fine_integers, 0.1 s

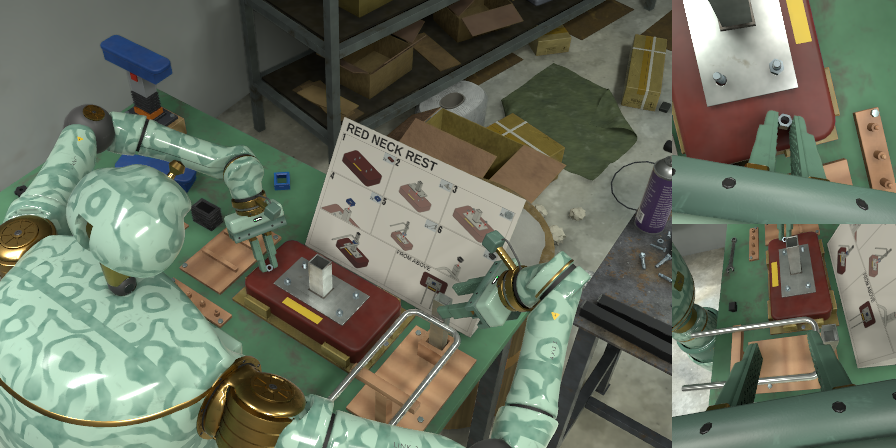R 470 -295 261, -7 74 -67, 100 9 -1, 47. L 467 129 67, -19 -41 -89, -91 42 0, 13. Base. Camera -290 -664 1298, 54 44 -72, 61 -79 -2
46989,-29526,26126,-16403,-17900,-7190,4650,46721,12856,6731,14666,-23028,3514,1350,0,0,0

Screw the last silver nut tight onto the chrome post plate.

46988,-29548,26122,-16404,-17896,-7186,4650,46721,12855,6734,14667,-23029,3506,2850,3,0,-3
